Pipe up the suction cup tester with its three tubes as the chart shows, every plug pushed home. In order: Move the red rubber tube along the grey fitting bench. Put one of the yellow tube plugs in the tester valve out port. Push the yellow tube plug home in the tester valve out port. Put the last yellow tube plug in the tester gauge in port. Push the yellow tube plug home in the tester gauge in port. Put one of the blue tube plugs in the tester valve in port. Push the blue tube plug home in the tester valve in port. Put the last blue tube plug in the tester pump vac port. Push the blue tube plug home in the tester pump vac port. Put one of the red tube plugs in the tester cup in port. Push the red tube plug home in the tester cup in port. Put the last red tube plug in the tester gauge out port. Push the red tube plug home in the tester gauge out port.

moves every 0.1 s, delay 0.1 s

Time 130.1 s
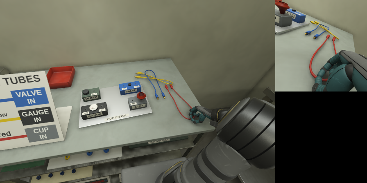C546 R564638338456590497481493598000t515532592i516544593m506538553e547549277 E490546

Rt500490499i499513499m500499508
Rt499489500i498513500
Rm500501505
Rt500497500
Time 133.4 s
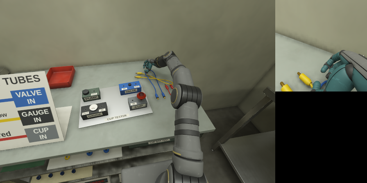C546 R509631427444583494482495598013t514522590i514558591m506537562e541586327 E490546

R501500500
hold
R499500500
R494503499501502497500
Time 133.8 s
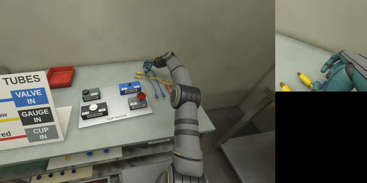C546 R509631427444583494482495598013t514522590i514558591m506537562e541586327 E490546

R488508498501504495500
R482514497501506492500
R481518497501507492500
R486518498501505494500
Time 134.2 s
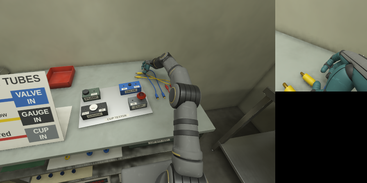C546 R506634427448586497486495599013t514522590i514558591m506537562e539583326 E490546

R493513499
R499507500500501499500
R500503500
hold
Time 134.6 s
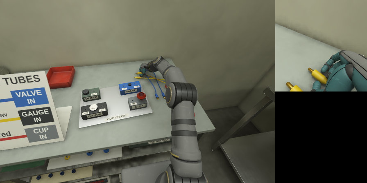C546 R502639426453588500490495599013t514522590i514558591m506537562e535581325 E490546

hold
hold
Rt500502500i500498500
Rt500505500i500495500
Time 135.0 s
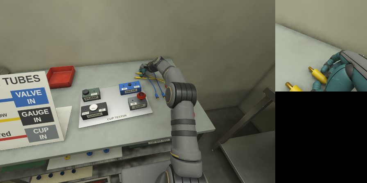C546 R502639426453588500490495599013t514522590i514558591m506537562e535581325 E490546

hold
Ri500495500
Ri501495500
Rt500501500i501495500
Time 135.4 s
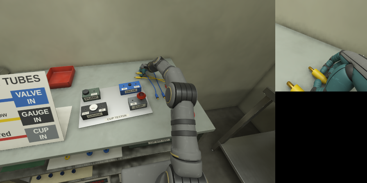C546 R502639426453588500490495599006t515526590i515552592m506537562e535581325 E490546

Rt500500499i500498499
Rt501508496i501492495m500500498
Rt502514492i503487491m500500497
Rt502516492i503486491
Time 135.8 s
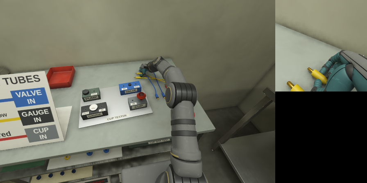C546 R502639426453588500490495599004t515526590i515550591m506537562e535581325 E490546

R500499500t502516492i503485491m500500497
R498497500t502516493
R495495499m500500497
R487492497
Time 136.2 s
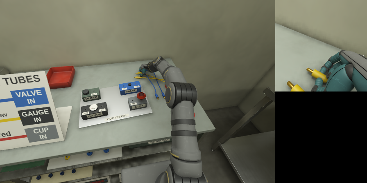C546 R502639426453588500490495599002t514529589i516549591m506537558e535581325 E490546

R479491494
R467491491t503515492i503484490m500500498
R460493488
R452495485
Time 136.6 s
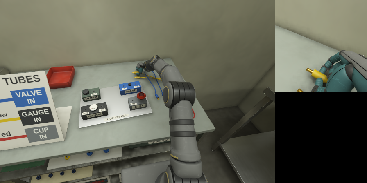C546 R496637425453588500490495599001t514529589i516549591m506537556e532579324 E490546

R450497483m500501498
R448498483500499500500
R448498483
R448498483500498500500
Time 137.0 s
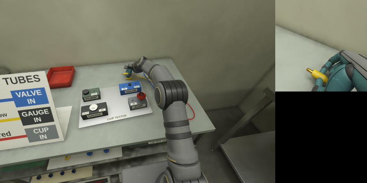C546 R478635419453588500490495599002t514529589i515549591m506538553e524575320 E490546

R448499482
R448499482
R449499483500499500500
R453499484
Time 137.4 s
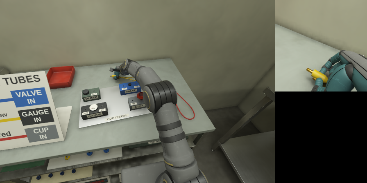C546 R460635413453588499488495599002t514529589i515549591m506538553e515575318 E490546

R459499486500499500500
R469498489500499500500
R479498493
R490499497
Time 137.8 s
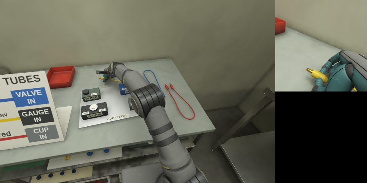C546 R445635408453588498487495599002t514529589i515549591m506538553e507576315 E490546

hold
hold
R501499500
hold
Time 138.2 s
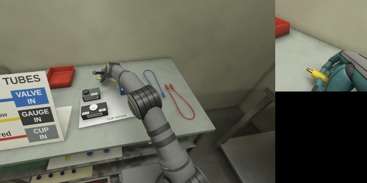C546 R442635407453588498487495599002t514529589i515549591m506538553e505577315 E490546

hold
hold
R502499500
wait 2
R501499500
hold
Rt504515492
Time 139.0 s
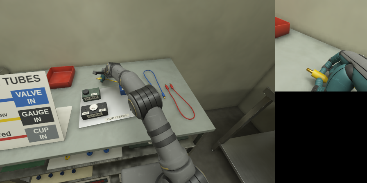C546 R442634407453588498487495599002t514529589i515549591m506538553e505577315 E490546

hold
R501498500500500499500
R501494500500500497500
R502489499501501493500
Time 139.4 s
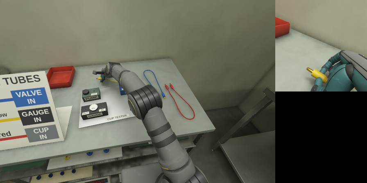C546 R442634407454589498487495599002t515529589i515549591m506538553e505577314 E490546

R505484498501501489500
R510480496501502485500
R516478495501503481500
R522479493501504479500
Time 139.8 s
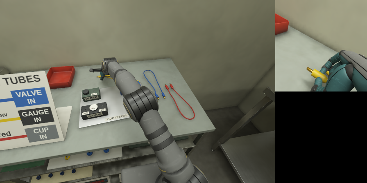C546 R445629406467594500488496599002t515529589i515549591m506538553e502576312 E490546

R527480491501503478500
R530482490501503478500
R532483490501503478500
R531484490501503477500
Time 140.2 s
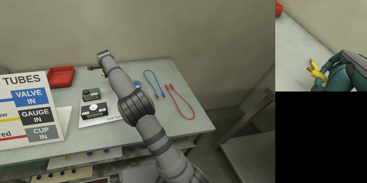C546 R454623403492600502490497600002t515529589i515549591m506538553e499573307 E490546

R531484490500503477500
R531485489500503477500
R532486489500502478500
R532490489500502478500
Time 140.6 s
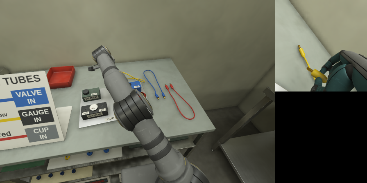C546 R466617400520598503493498600002t515529589i515549591m506538553e497571303 E490546

R533493489500502478500
R533496489500503477500
R534498489499503477500
R534500489499503477500
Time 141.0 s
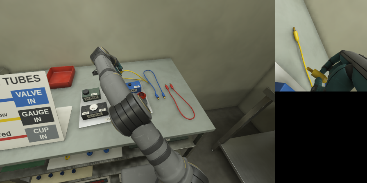C546 R478614396545589502496500600002t515529589i515549591m506538553e495569298 E490546

R534500489499502478500
R534501489499502478500
R533502490499502478500
R529505491499502478500
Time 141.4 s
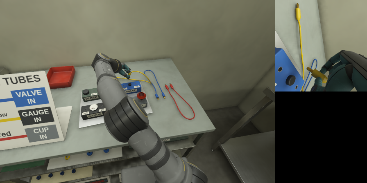C546 R493614391570571500499502600002t515529589i515549591m506538553e492568294 E490546

R523507492499501481500e487508493
R517508494499501484500
R511508497499501489500
R506506499499501493500
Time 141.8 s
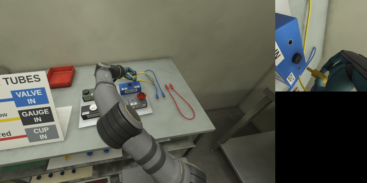C546 R499616389582557498501502600002t515529589i515549591m506538553e489570292 E490546

hold
hold
hold
R500502500498500497500
R499505500497500494500t503515493i504484489
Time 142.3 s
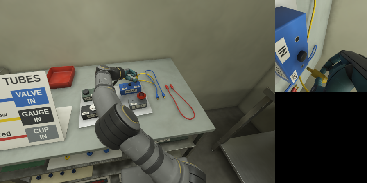C546 R500617389585553497501503600002t515529589i515549591m506538553e488572292 E490546

R498508500496500492500
R499509501496500492500
R500508500
R501507501
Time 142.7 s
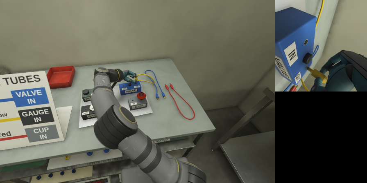C546 R500619389589546495502507600002t516529589i515549591m506538553e486575293 E490546

R501507500
R501508500
R501508500
R500508500
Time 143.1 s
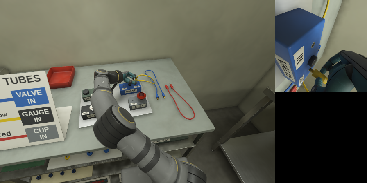C546 R500621389590544495502508600002t515529589i515549591m506538553e485577294 E490546

hold
R501505500499499500500
hold
hold
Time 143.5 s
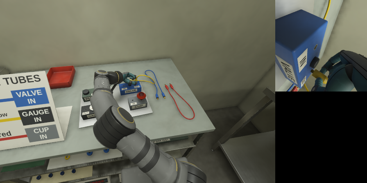C546 R499622389590544495502508600002t514529589i515549591m506538553e485577294 E490546

hold
R501501500500500501500t502508497i502491495
R501498500t500501500i500499500
R501497500501501504500t500499500i500501500
R502495500502501507500t500498500i500501500
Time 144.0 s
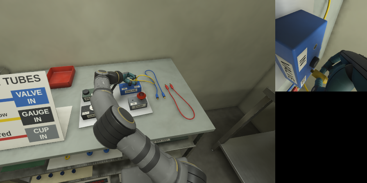C546 R499622389589544495501508600003t514528589i515549591m506538553e485577294 E490546

R502491501503501513500i500501499
R501487501505501517500t500498500i500501500
R500485502505501521500i500501500
R500486501505500521500i500501500
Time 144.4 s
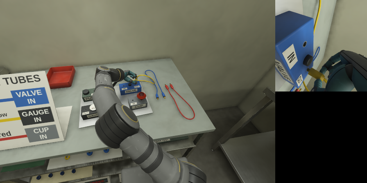C546 R499620389583556496502505600006t514526589i515551591m506538553e488572293 E490546

R500490501504500515500i499502500m500499504
Rt500500501i499502500m500500505
Rm500500505
Ri500501500m500500505
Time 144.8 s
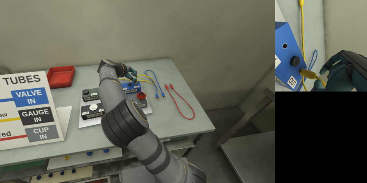C546 R498616389571571499501500600008t514525590i515553592m506537557e493566291 E490546

hold
Rt500503500i500497500m499499503
Rt500505500i500495500
Ri501495500
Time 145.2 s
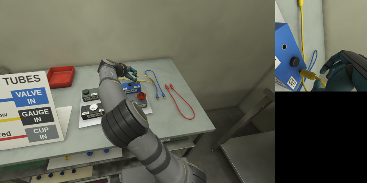C546 R498616389571571499502500600007t514525590i515554592m505537561e493566291 E490546

Ri501495500
Ri501495500
Rt500502500i500495500
Rt500503500i500495500
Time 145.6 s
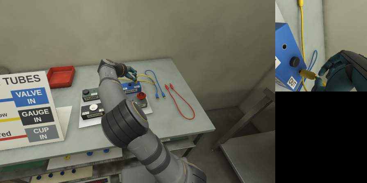C546 R498616389571571499502500600000t514529590i516547592m505536562e493566291 E490546

Rt500504500i500495499
Rt501504500i501495499
R502502501t501505500i501495498
R502505501t501504498i501495497
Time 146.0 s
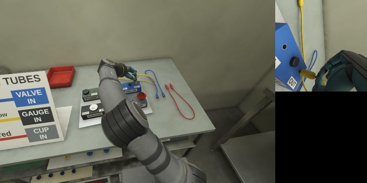C546 R498616389571571499502500600000t514531591i516544593m505536562e493566291 E490546

R502507500t502513492i503487490m500501498
R501508500t504520486i505481483m501500497
R501509500t504522484i505479481
R501511501m500500497
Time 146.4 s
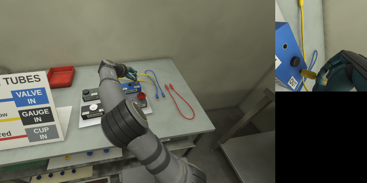C546 R499617390571571500502499600000t514532590i516544592m505536560e492567291 E490546

R501513501
R502515501m500500497
R502517500
R502519500m500500497
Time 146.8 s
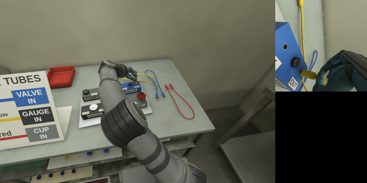C546 R499618390570571500501498600000t514533590i516544592m505536556e492567292 E490546

hold
Rt504521486
Ri505479483m500501499
Rm500501499
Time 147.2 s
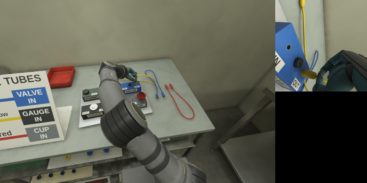C546 R499619390570571500501498600000t514533589i516544592m505537554e492567292 E490546

Rm500501499
hold
hold
hold
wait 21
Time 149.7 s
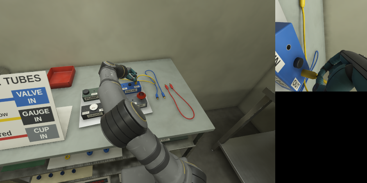C546 R499619390570571500501498600000t514533589i516544592m505538553e492567292 E490546

R500511501t504521486
R498507500t503514491i503486489m500500502
R494499500t501501498i500501497m500499506
R489491500t500490502i498512500m500499505
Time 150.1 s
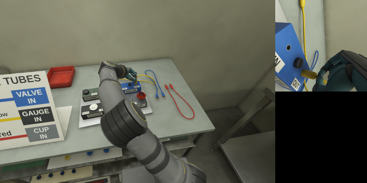C546 R498619390570571500502499600000t514532589i516544591m505538554e492567292 E490546

R485482502499500502500t500488502i498514500m500499506
R485478502500501505500m500500505
R488480504500501510500t500496500i499504500
R490485506501502513500
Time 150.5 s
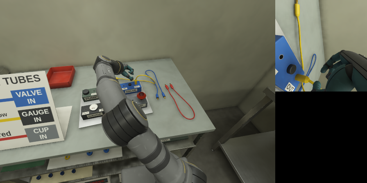C546 R493613390568573499502500600013t514522591i514558591m505536561e493567292 E490546

R493491508501502517500i500499500
R494495509502503520500
R496496509502503522500
R496497509502503522500
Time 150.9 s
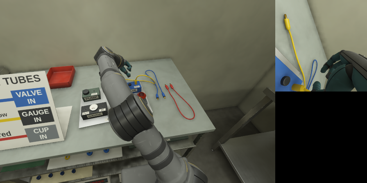C546 R490610392551586498505499600013t514521591i514557591m505537562e496565294 E490546

R496497509503503522500
R496498509503502522500
R496497509503502520500
R497498508502502517500
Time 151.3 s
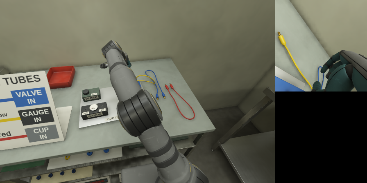C546 R487609395527596500509498600013t514521591i514557591m505537562e501563295 E490546

R498498506502502513500
R499499504501501509500
R500500502501500505500
hold
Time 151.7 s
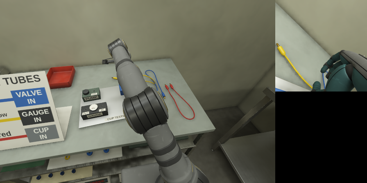C546 R486609397512599501511497599013t514521591i514557591m505537562e504561296 E490546

R501500500500500501500
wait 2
R498503503500500502500
R495506506501501505500
R490512512502501510500
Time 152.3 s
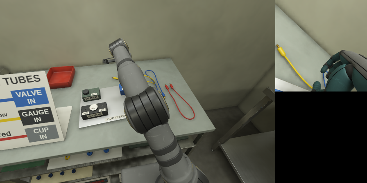C546 R485609398510599502511497599013t514521591i514557591m505537562e505561296 E490546

R485517516503502514500
R481523521503502519500
R477527524504502522500
R476528526505502523500
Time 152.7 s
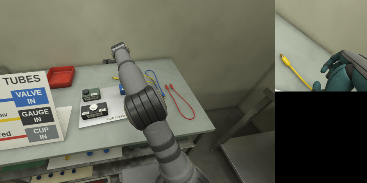C546 R480615403495600504514497599013t514521591i514557591m505537562e504563299 E490546

R476529526505502523500
R479528523505502522500
R483525519504502520500
R489519513504502515500
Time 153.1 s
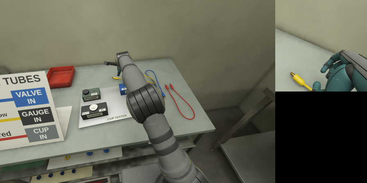C546 R470625411469594510517496598013t514521591i514557591m505537562e505568307 E490546

R493513508503501510500
R497508503
hold
R501500500500500501500
